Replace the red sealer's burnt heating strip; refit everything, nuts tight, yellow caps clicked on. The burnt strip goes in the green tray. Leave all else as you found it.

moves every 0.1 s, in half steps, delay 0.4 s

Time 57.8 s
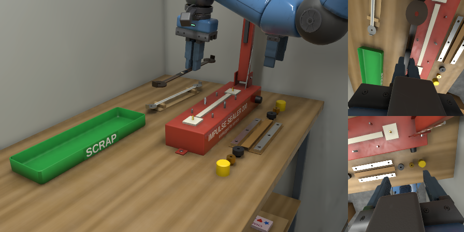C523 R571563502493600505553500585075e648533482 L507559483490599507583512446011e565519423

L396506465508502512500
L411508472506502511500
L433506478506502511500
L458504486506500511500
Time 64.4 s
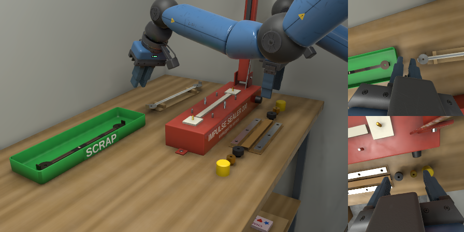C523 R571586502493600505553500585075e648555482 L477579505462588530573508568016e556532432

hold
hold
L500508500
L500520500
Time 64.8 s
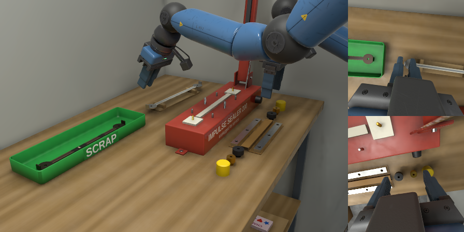C523 R571586502493600505553500585075e648555482 L478580508461587531563500578016e557532433

L500534500
L499546501500498500500
L497548503
L497544503
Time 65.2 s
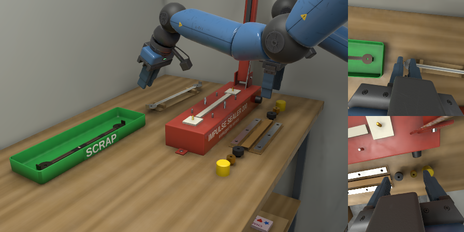C523 R571586502493600505553500585075e648555482 L478581508461587531563500578016e557532433

L499534501
L500522500
L500512500
L499506501
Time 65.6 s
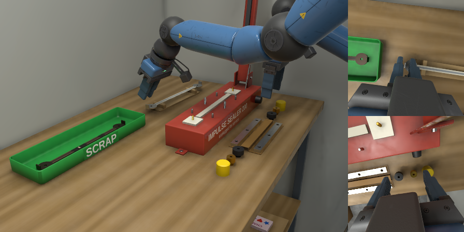C523 R571586502493600505553500585075e648555482 L478591508461587531562500578016e556531434

hold
hold
L501500499499500501484
hold
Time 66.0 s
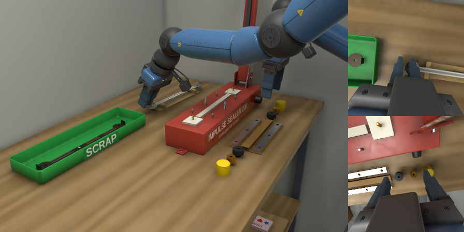C523 R571586502493600505553500585075e648555482 L477596509461587531562500578016e555530434

hold
hold
hold
hold
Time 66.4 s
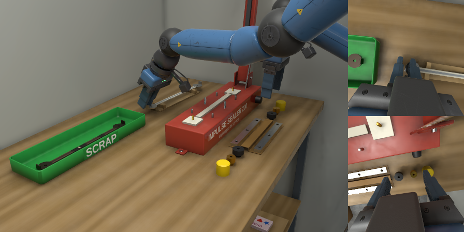C523 R571586502493600505553500585075e648555482 L477596509460587530562501578016e556530435

hold
hold
R500496500 L500494500
R500484500e500484500 L500482500e500484500
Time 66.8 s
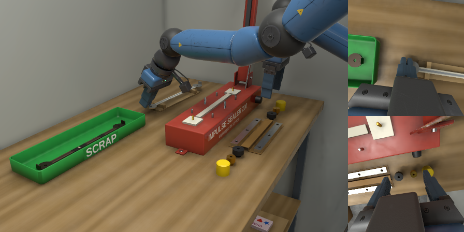C523 R571586502493600505553500585075e648555482 L477596509460587530562501578002e556530435

R500468500e501466499 L500468500e500466500
R501454499e500458500 L500454500e500458500
R501450499e497458500 L503450500e501462499
R500452500e497460500 L503452500e501462499
R500458500e500460500 L500458500e500460500
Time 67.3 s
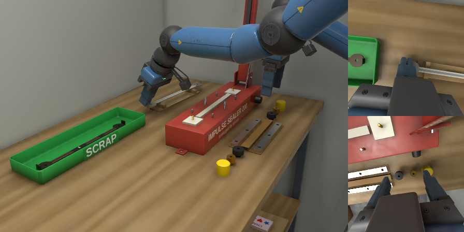C523 R571582503493600505553500585075e648552482 L477592509460587530562501578002e556526435

R500462500e501460499 L500462500e500460500
R500462500e501460499 L500462500e500460500
R500462500e503460500 L500462500e500460500
R501470499e504460498 L500470500e499458501
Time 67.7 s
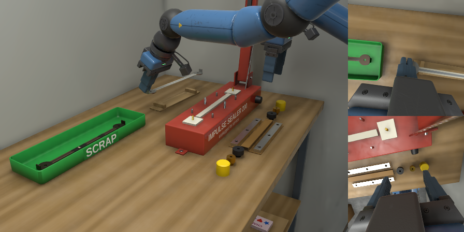C523 R571571502493600505553500585075e647543482 L478582509460587530562501578002e556517434

R501486499e506474500 L501484499e499472501
hold
hold
hold
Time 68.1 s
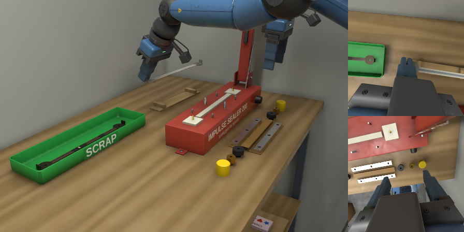C523 R571564502493600505553500585075e648534482 L477574509460587530562501578002e556508435

hold
R500498500 L505500488501498499500
L513500474
L527504454500496500500
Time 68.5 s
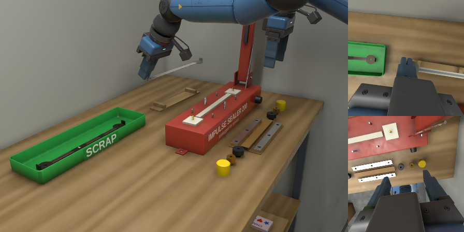C523 R571564502493600505553500585075e648533482 L478574509460587530562501578002e556507435

L537506434
L548508413500496500500
L557510400500494500500
L560512395499494501500
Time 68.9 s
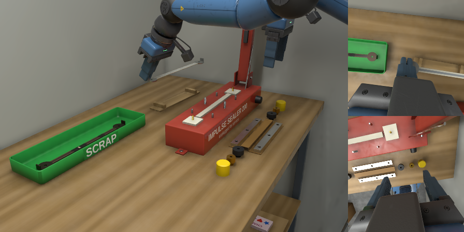C523 R571564502493600505553500585075e648533482 L482574501460587530560500580002e560513429

L559512393499496501500
L556512396500496500500
L553510405500494500500
L545508419
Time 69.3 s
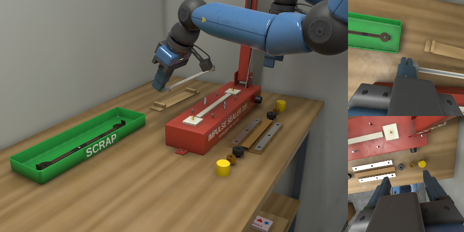C523 R571563502493600505553500585075e648533482 L494576479459587528557501582002e575527411

L535508439499496499500
L521506460499496499500
L512504478
L505500491500498500500
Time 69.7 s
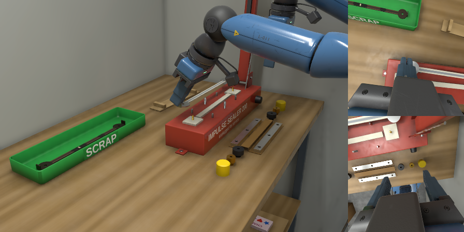C523 R571563502493600505553500585075e648533482 L505578460458586527555501584002e591533396

hold
L500500500
hold
hold
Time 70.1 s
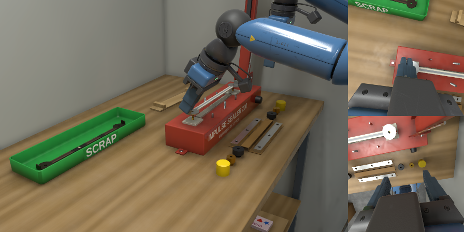C523 R571563502493600505553500585075e648533482 L507579455457587526553501585002e596533392

L501502501
L503504503500498500500
L501508501
L501510501
L501510499
L501510499
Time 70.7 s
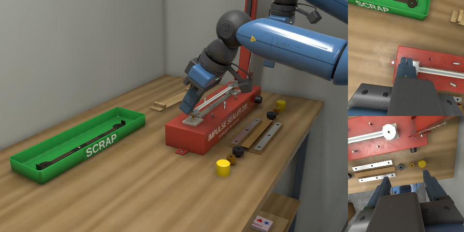C523 R571563502493600505553500585075e648533482 L507580456457587525553501585002e596533392

L500510500
L500510500
L500508500
hold
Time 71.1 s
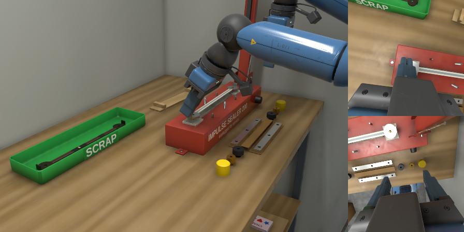C523 R571563502493600505553500585075e648533482 L507582456457587525552501585002e596533392

L500502500
hold
hold
R503508500501482499460 L500498500500500500510
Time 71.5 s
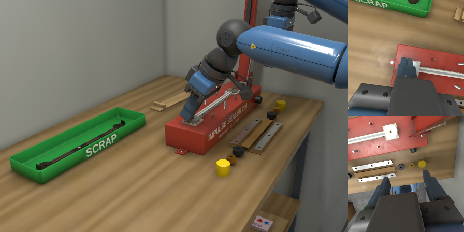C523 R571563502493600505553500585075e648533482 L507584456457587526552501585002e596533392

R504518501503460497460
R506532503501440496460 L500490500
R510546504501426493500 L503484500500496500523
R514560505503420494471 L511482491505480488500
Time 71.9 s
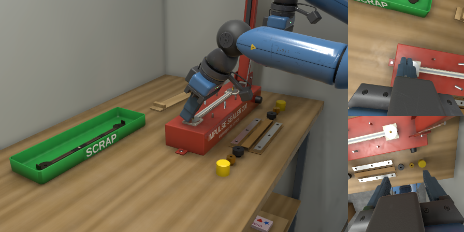C523 R571564502493600505548499588075e648533482 L507584456457587526552501585002e596533392

R517570505501418496500 L529478489513460474500
R523574508500418494500 L551484474517434464500
R523570508500418494500 L563506453517414456500
R516556504500418497500 L569522435513404454500
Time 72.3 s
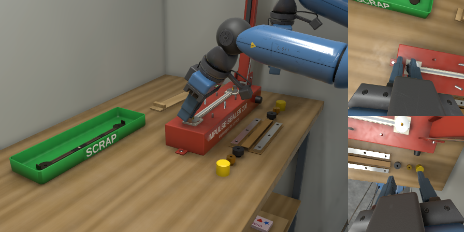C523 R572574503496600503497497600035e651533481 L507583453458588523546499589029e596533392

R507540501500422497500 L571532427507400457500
R501526499500438497500 L561540434501398460500
R501514499500456497500 L551542449496402463500
R501506501500478500500 L536534468493422472500
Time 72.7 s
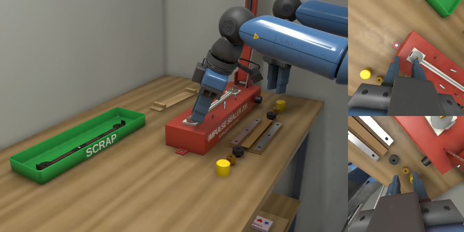C523 R577589505498600501438499579030e654533481 L520583445475596513485482597030e599533390

R501500501500494500500 L522524482494446483500
L511514494496472493500
L504508498
hold
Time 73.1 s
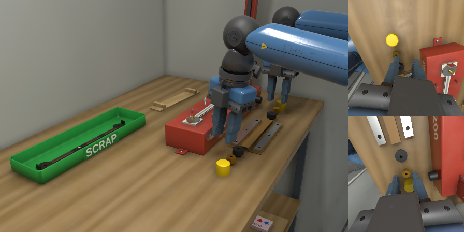C523 R577593504500600500416500553030e654533481 L531590433495600503426494567030e601533388

hold
R500500500
hold
hold
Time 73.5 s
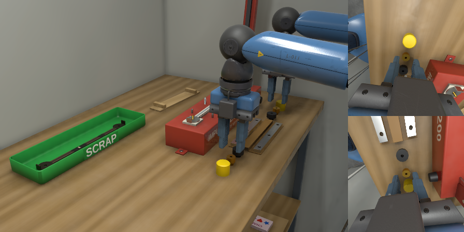C523 R578593504500600500415500553030e654533481 L533593432499600500415500553030e600533389

hold
R500506500 L500506500
R500514500 L499514499
R500524500 L500524500
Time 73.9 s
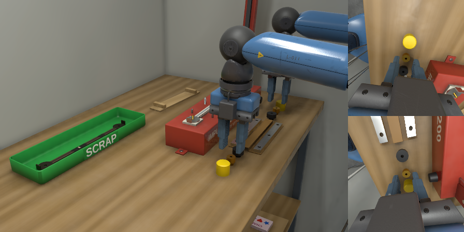C523 R578593504500600500415500553030e654533481 L533593432499600500415500553030e600533389

R500530500 L500530500
R500526500 L499524501501500499500
R500516500 L500516500
R500508500 L501510501
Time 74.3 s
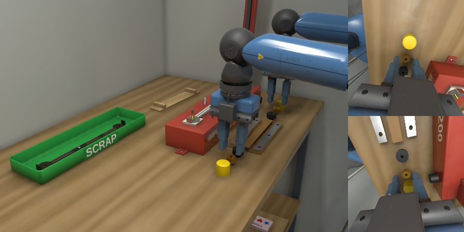C523 R578597504500600500415500553030e654533481 L533597432499600500415500553030e600533389

R500504500 L501506501
R500502500
hold
hold
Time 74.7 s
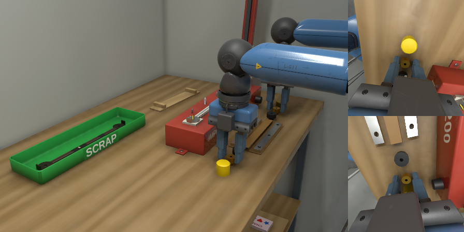C523 R577601504500600500415500553030e653533481 L532601432500600500415500553030e600533389

R500500500500500500470 L501500499500500500470
hold
hold
hold
hold
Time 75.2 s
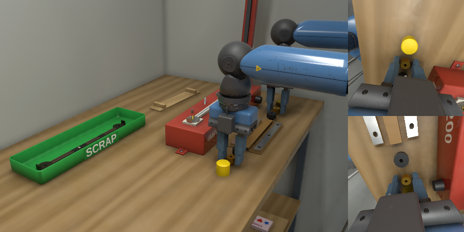C523 R577601504500600500415500553030e653533481 L532601432500600500415500553030e600533389

hold
hold
hold
R500490500 L500488500
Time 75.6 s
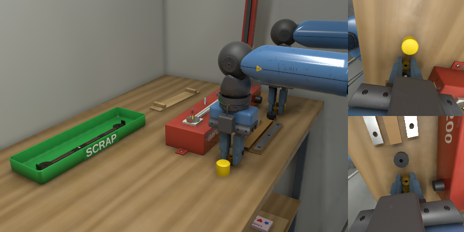C523 R577601504500600500415500553018e653533481 L533601432500600500415500553018e600533389

R500478500 L499476501
R496466502500502500500 L493462510500498500500
R486454503500506500500 L482448522
R472442507500512500500 L467434541500498500500
R459438508499516499500 L454428558500496500500
R445442512499516499500 L442436571499496499500
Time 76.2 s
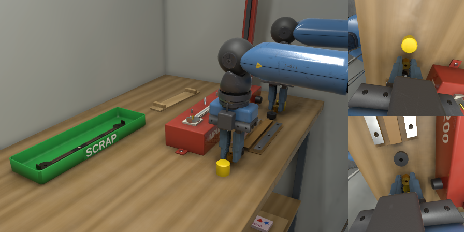C523 R577597505500600500415500553018e653533481 L532596433500600500415500552018e599533389

R438454513500516500500 L436448577
R435466514500516500500 L443460570500496500500
R435478514500516500500 L458474554
R440488512500516500500 L474498533501498501500
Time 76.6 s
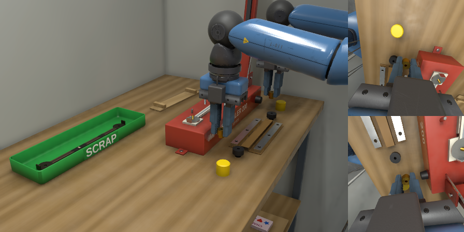C523 R570585506500600500421500561018e645532484 L524583443500600500414500551018e587532398

R444494510500516503500 L486516517501496501500
R452498507500516503500 L496518507
R463500507500516500500 L500514503
R476504505500512500500 L500508500
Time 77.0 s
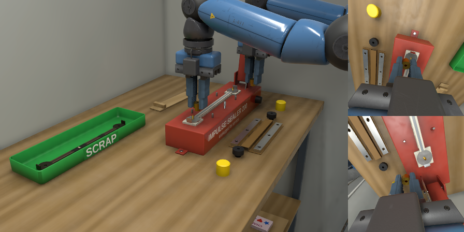C523 R554579510501600500430501571018e630528488 L513577457500600500413500549018e575528408

R486508503500508500500
R496508502
hold
hold
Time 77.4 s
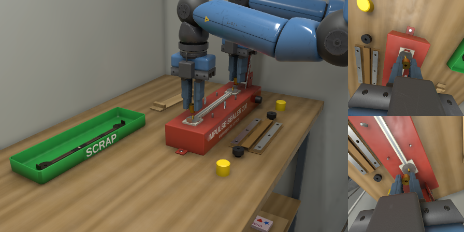C523 R546579511500600500439500579018e622525490 L512580458500600500412500547018e575527409

hold
R500502500 L501504499
R500506500501500501500 L501508499
R500508500 L500510500
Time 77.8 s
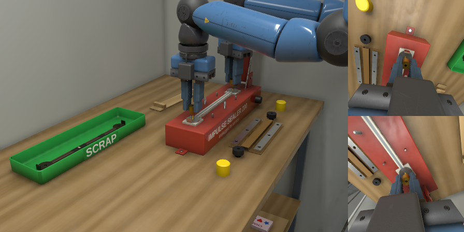C523 R545580511500600500440501580018e622525490 L512580458500600500412500547018e575527409

R501510499 L500510500
R501508499 L500508500
R500506500500508500500 L500506500500506500500
R500504500500550500500 L500504500500548500500
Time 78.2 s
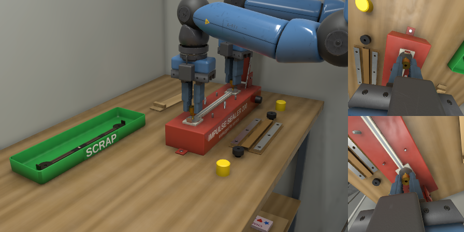C523 R545581511500600500440500580018e622525490 L512581458500600500412500547018e575527409

R500502500500594500500 L500502500500594500500
R500500500500612500500 L500502500500612500500
R500500500500606500500 L500502500500606500500
R500500500500566500500 L500502500500566500500
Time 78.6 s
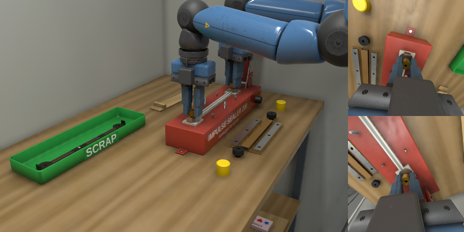C523 R545583511500600500446500584018e622525490 L512583458500600500415500553018e575527409

R500500500500524500500 L500502500500524500500
hold
hold
R500500500500498500512 L500502500500498500512
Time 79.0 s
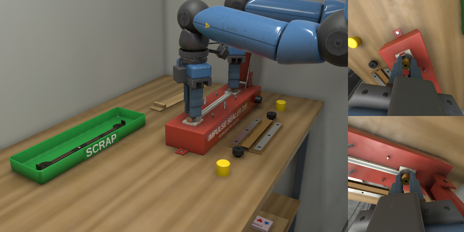C523 R545583511500600500520500598018e622525490 L512583458500600500476500597018e575527409

R499500499
R493498499 L496500496
R488496495 L491498492
R495496487 L502498489
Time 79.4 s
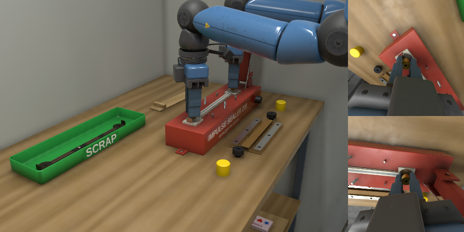C523 R545583511500600500524500597018e622525490 L512583458500600500481500598018e575527409

R512500481 L518498487
R521500484 L524498492
R523498484 L525500493499500499500
R521498481 L525500491
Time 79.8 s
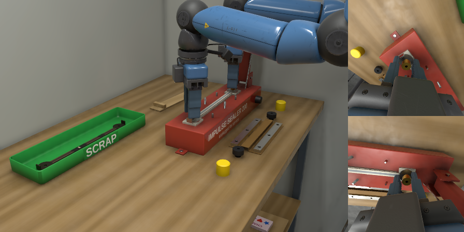C523 R544583511500600500524500597030e621525489 L511583457500600500481500598030e575528408

R513498477 L522500485
R503498470 L513500477
R492498468497500500500 L505500472
R481498471 L496500469
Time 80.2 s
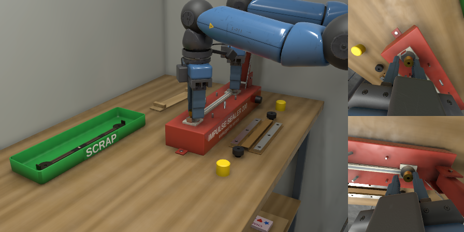C523 R548583509500600501524499597032e626527488 L516583457499600501481499598031e578529406

R475498482 L485500475
R472498495 L477500487
R471498508 L472500498
R472498515 L473500502
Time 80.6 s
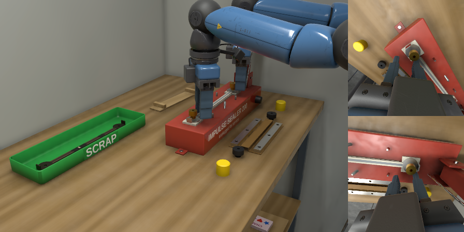C523 R549583505501600500525500597031e626527487 L519583454500600500481500598030e581530404

R478500512 L476500505
R479500513 L476500505
R478500515 L475500507
R482500519 L475500509
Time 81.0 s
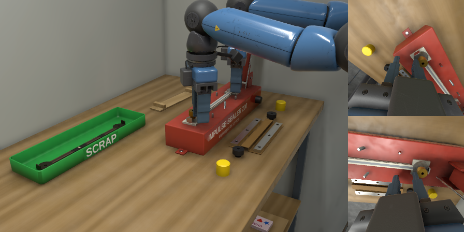C523 R544583502501600499524501597030e621525487 L515583450501600500481500598030e579529404

R485500525 L478500515
R494500530 L485500522
R507500534 L492500529
R519500529 L505500530
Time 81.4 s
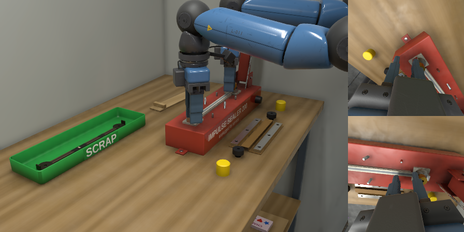C523 R540583503500600499524501597029e618523488 L511583449501600499481501598029e576528405

R526500519 L514500524
R531500505 L523498513
R534500493 L530498503
R532500486 L530498498
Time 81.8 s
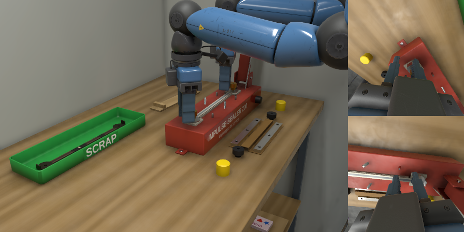C523 R538583508499600499524501597030e617523490 L507583453500600500481500598030e574527408

R525498485 L525498496
R521498487 L523498496
R518500487 L521500495
R518500481 L522500491
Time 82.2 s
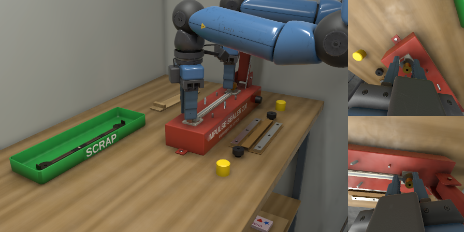C523 R543583510499600500524500597031e622525489 L511583457499600500481500598031e576528408

R513498477 L522500485
R506498470 L516500477
R496498466 L509500470
R485498467 L499500466
